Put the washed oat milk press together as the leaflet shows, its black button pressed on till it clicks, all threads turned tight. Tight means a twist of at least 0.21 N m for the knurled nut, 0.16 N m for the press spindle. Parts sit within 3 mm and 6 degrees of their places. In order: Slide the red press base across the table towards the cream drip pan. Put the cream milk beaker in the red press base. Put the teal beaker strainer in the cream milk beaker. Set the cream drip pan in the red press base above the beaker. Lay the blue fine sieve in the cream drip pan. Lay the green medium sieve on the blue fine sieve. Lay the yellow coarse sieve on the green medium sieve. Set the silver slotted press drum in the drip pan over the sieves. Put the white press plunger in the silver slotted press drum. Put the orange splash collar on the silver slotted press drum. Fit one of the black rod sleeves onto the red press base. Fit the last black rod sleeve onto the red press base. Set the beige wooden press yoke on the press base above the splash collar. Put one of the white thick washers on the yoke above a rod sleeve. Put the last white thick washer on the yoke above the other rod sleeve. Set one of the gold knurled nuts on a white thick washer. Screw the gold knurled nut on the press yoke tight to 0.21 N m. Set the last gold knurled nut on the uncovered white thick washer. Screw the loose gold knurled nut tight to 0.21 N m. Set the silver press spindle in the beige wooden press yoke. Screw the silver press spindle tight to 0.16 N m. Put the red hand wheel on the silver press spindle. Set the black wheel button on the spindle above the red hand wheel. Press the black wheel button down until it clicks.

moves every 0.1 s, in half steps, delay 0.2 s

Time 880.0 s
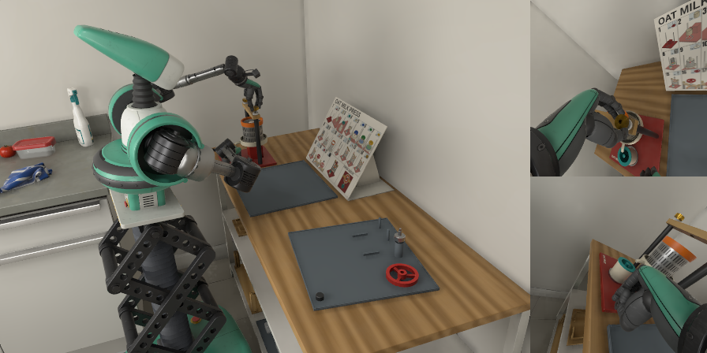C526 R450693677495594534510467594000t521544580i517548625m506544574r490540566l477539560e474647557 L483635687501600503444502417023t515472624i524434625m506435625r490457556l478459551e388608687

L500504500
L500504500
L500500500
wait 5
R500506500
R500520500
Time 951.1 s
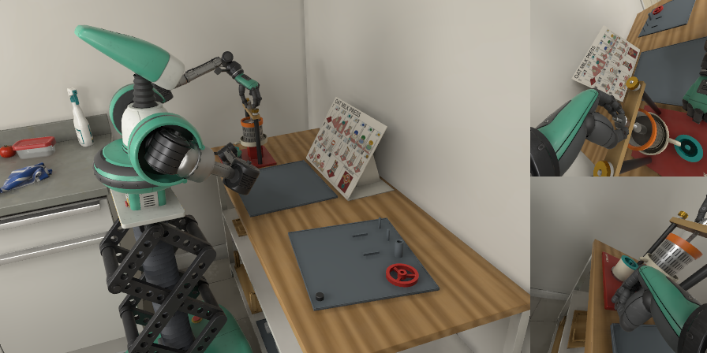C526 R449696678493593535508465593000t521544580i518543622m506544574r490540566l477539560e473649557 L477640710501600500415500552022t516472624i523434625m506435624r490457556l478458551e386610688

L503504505500528500500
L503504505500530500500
Ri499500499 L503504505500530500500
Ri499500500 L503504505500528500500t499473490m499512495
Ri498501500 L503504505500518500500
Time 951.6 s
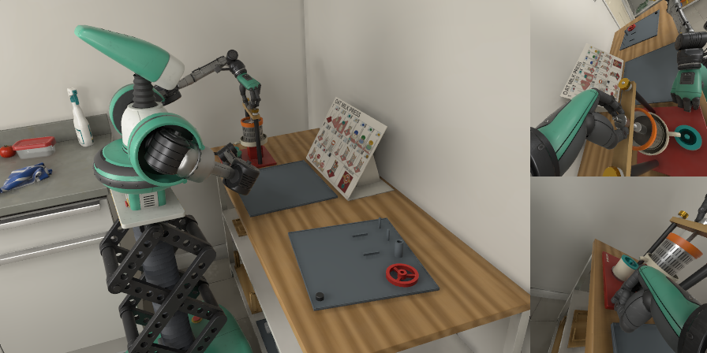C526 R449697678493593535508465593000t520543581i518542622m506544574r490540566l477539560e473649557 L477640710501600499431501572022t516471623i523434625m506435625r490457556l478458551e394611687

Ri498502500
Ri498503500
L503504505
Ri497503501
Ri497504501
R506530499 L503504505500502500500
Ri497505501 L503504505500510500500t498473490
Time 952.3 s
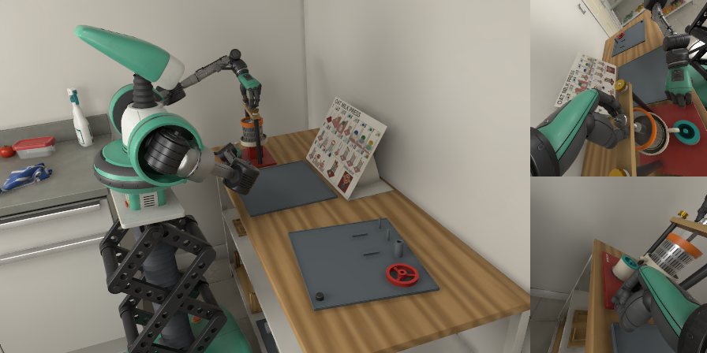C526 R449697678493593535508465593000t520543581i518543623m506544574r490540566l477539560e473649557 L477640710501600500439501579022t516471623i523434625m506435624r490457556l478458551e399610687

Ri496506502 L503504505500522500500
R507530501 L504504505498528501500
Ri496507502 L504504505498530501500
Ri496508502 L504504505500530500500
Ri495509502 L504504505500528500500
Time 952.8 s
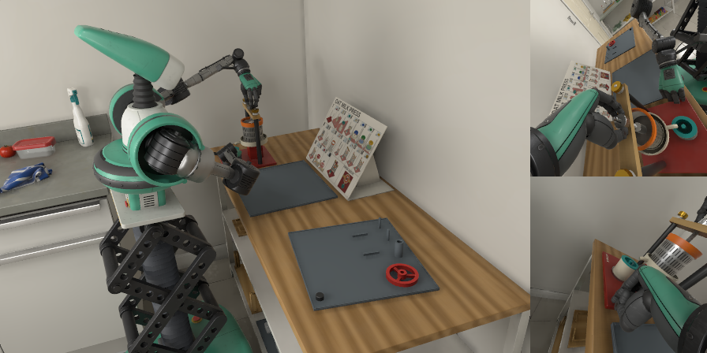C526 R449697678493593535508465593000t521543580i518543623m506544574r490540566l477539560e473649557 L477639710500600499452501588022t515471624i523434625m506435625r490457556l478458551e404610686

Ri494511503 L504504505500518500500
Ri494513503
hold
Ri495511503
hold
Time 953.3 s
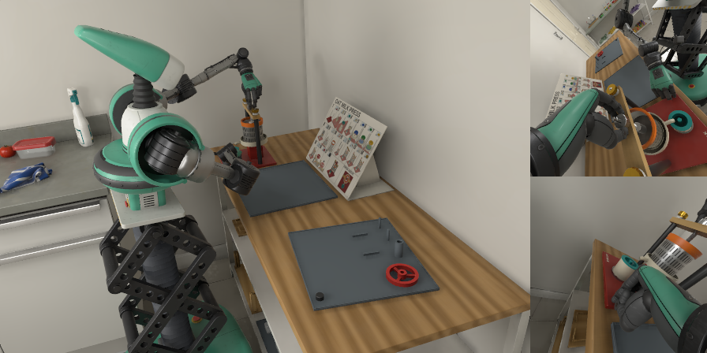C526 R449697677493593535508465593000t521543580i518544623m506544574r490540566l477539560e473649557 L477639710500600500466500594022t515472624i523434625m506435625r490457556l478458551e411607683

Lt498473490i499514496
Ri494513503 Lt498480493i499511497m500509496
Ri494515503 Lt499493498i500504499m500503499
Ri493515504 Lt500501500i499499500m500499500
Ri494514503 Lt500501500i499498500m500499500
Ri493515503 Lt500501500i499498500m500498500
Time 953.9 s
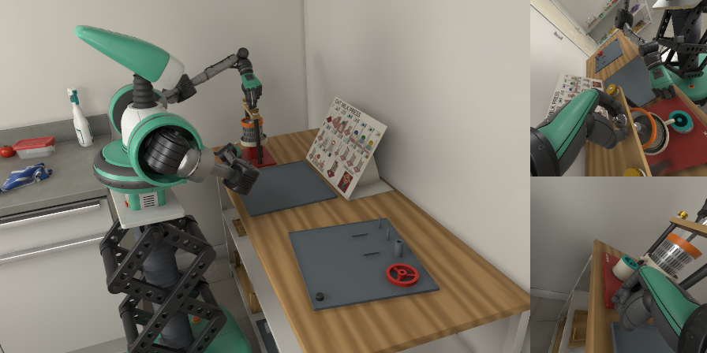C526 R449697677493593535508465593000t521544580i518544623m506544574r490540566l477539560e474649557 L477639710500600500466500594022t515472624i523435625m506435625r490457556l478458551e412607683

Ri493516504 Lt500501500i500497500m500497500
Ri492520504 Lt500506500i500494500m500494500r500501501l500501501
Ri493516504 Lt499510500i501491500m500491500r500500503
Ri492519504 L501506506t499511500i501494500r500502506l500501504
Ri492520504 Lt499505500r500501504l500501504
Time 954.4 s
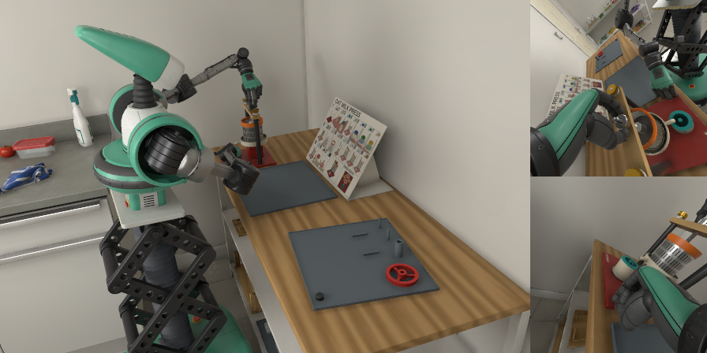C526 R449696677493593535508465593000t521544580i518546623m506544574r490540566l477539560e474649557 L477639710501600500466500594030t516476624i523430625m506431625r490457556l478459551e412607683

Ri493515504 Lr500503504l501501506
Lr500502504
Ri494512504 L503506507498494501500t500499501l501501504
Ri493517504 L502506508498466501500l500500502
Ri495510503 L502506508498434501500t501499501r500499501e411518526
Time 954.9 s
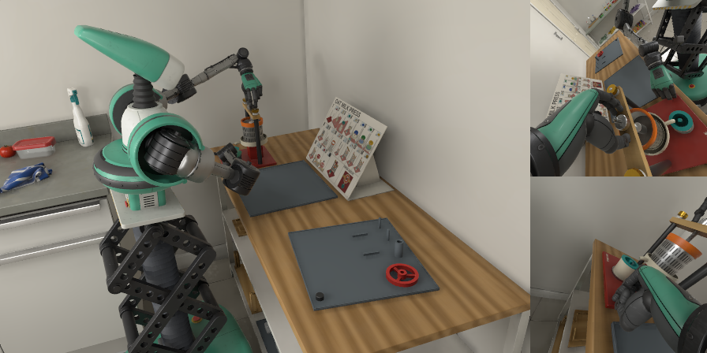C526 R449697677493593535508465593000t521544580i518547623m506544574r490540566l477539560e473649557 L477639710500600500466500594045t515484624i524424625m506424625r490460563l479461557e411608683

Ri494513503 L498506510499414503500r500499501e386516524
L499504507498410501500e389506518
Ri496507503 L501504506498410501500t502499500
L503504505499410498500
Ri496506503 L503504505499410498500
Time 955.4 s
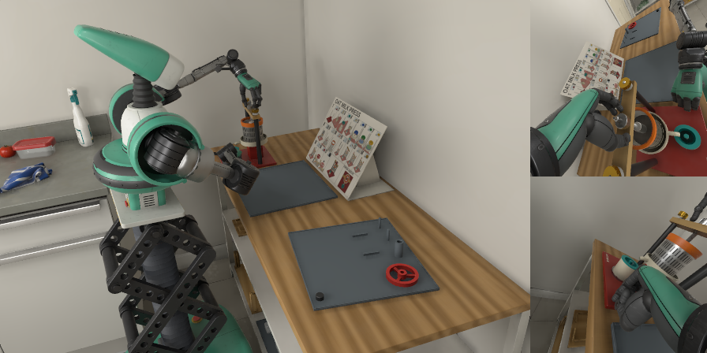C526 R449697678493593535508465593000t521544580i518546622m506544574r490540566l477539560e473649557 L477639710499600500423499563044t515483625i524424625m506424625r490460566l479461559e392610688

Ri497504502 L502502504499412498500t500500499
Ri498503501 L502502504498412501500
Ri498502501 L503504505498416501500t499501500
Ri498504501 L503502503500446500500
Ri498504501 L503502501500478500500
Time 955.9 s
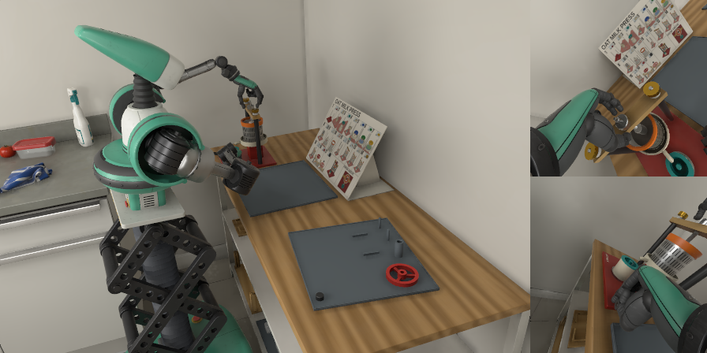C526 R449696678493593535508465593000t521544580i518543623m506544574r490540566l477539560e474649557 L477640710500600500401500490043t516482624i524424625m506424625r490460566l479461559e374609687

Ri497505501 L501502502
hold
Ri497506501
hold
Lt500497500i500502500m501502501
Ri497507502 Lt500491500i500508500m501507501
Lt500488500i500511500m500511500
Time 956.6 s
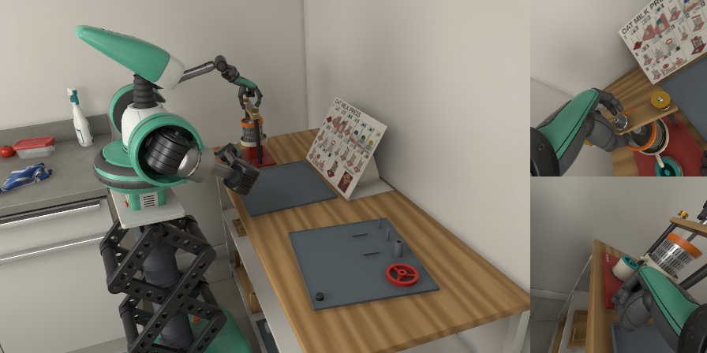C526 R449697678493593535508465593000t521543581i518543623m506544574r490540566l477539560e473649557 L477639709500600500406500466044t515483625i524424625m506424625r490460566l479461559e373608687

Ri496508502 Lt500488500i500512500m500512500
Ri496510502 Lt501493498i500503499m500504498
Lt502484495i499505498m500506497r500500497l500500498
Ri496511503 Lt503473490i498511496m499510495
Ri495511503 Lt503471489i498513496m499512495l501500497
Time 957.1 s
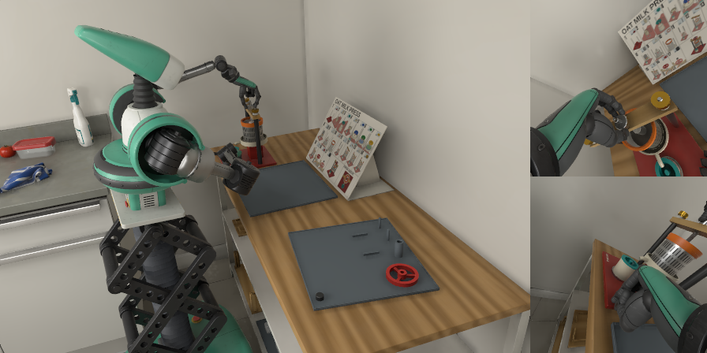C526 R449697677493593535508465593000t521543581i518543623m506544574r490540566l477539560e473649557 L477639709500600500406500466024t515474625i524434626m506434626r490460566l479461559e373608687

Ri495512503 L503502505t503471489i498514496m499513495r500500497
Ri495512503 Li498514496m500514495l501499498
Ri495513503 Lr500500497l500500498
Lr500500497l500500498
Ri495514503 Ll500500498
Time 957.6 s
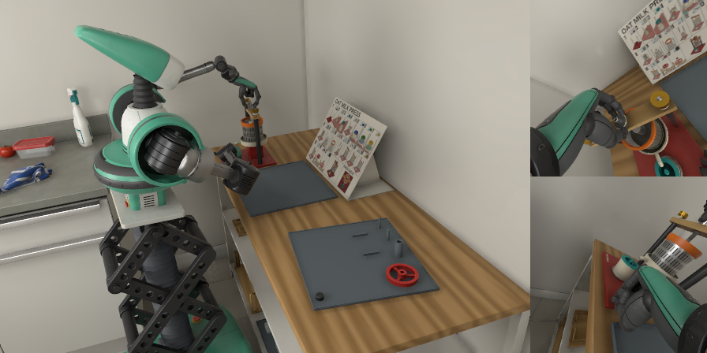C526 R449697677493593535508465593000t521543580i518544623m506544574r490540566l477539560e474649557 L477640709500600500406500467022t515471624i524435625m506435624r491460561l479460556e373608687

Lr499499497l500499498
Ri494515504 L503502505499512498500
Ri494516504 L503502505499522498500
L503502505498528501500r500499499l500499498
Ri493519504 L503502505498530501500
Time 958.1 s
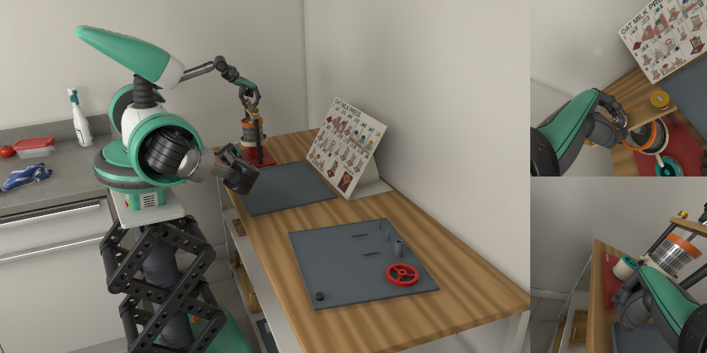C526 R449697677493593535508465593000t521543580i518544623m506544574r490540566l477539560e474649557 L477639709500600500405500469022t515472624i524435625m507435625r490459558l479459553e372608687

Ri494518504 L503502505500530500500
L503502505500530500500r500499499
R506530504i493520504 L503502505498530501500
Ri493521504 L503502505498530501500
L503502505500530500500
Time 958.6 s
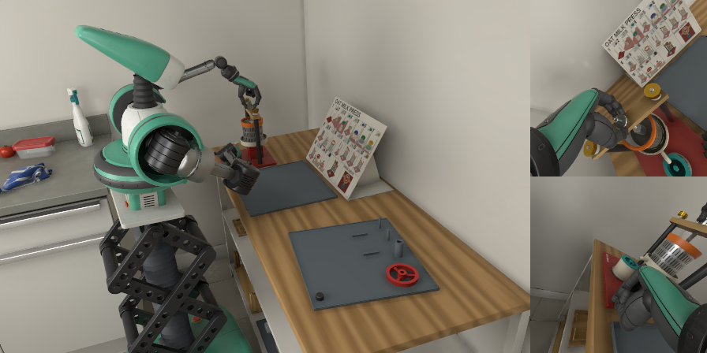C526 R449697677493593535508465594000t521544580i518545624m506544574r490540566l477539560e474649557 L477640709500600500400500494022t515472624i524435625m507435625r490458557l478458551e374609687

Ri493522504 L503502505500530500500
L502502504498528501500
Ri493523504 L502502504497528499500
L502502504499530498500t499471489i498515495m499512495r500499500e521498502
Ri492524504 L502502504500530500500
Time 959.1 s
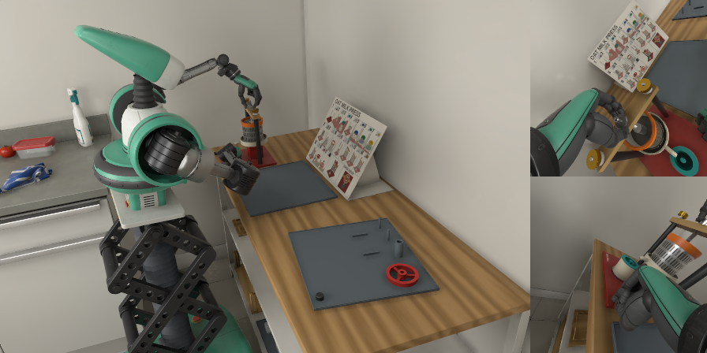C526 R449697677493593535508466594000t521544580i518545624m506544574r490540566l477539560e474649557 L477640710500600500402500520022t517472624i523434625m506436625r490458556l478458551e379610688

L502502504500522500500
Ri492525504 L502504504498516501500
L502502504498512501500
Ri492526504 L502502504498510501500t497471489
L502502504500510500500
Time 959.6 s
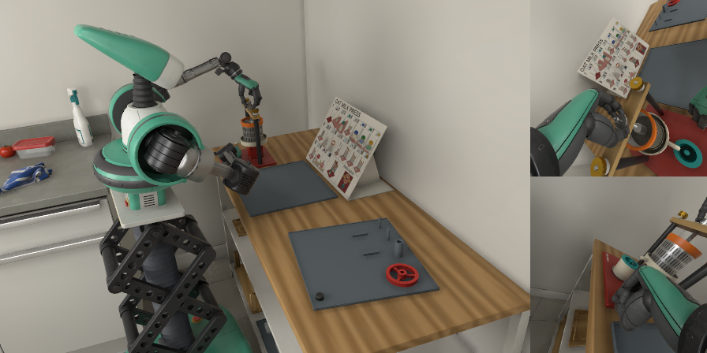C526 R449697677493593535508466594000t521544580i518545624m506544574r490540566l477539560e473649557 L477640710501600500408501540021t518472624i523434625m505436625r490457556l478458551e383610688

Ri492527504 L502502504500510500500t496471489
L502502504500512500500
Ri492528504 L501504506498496501500t495471489
hold
hold
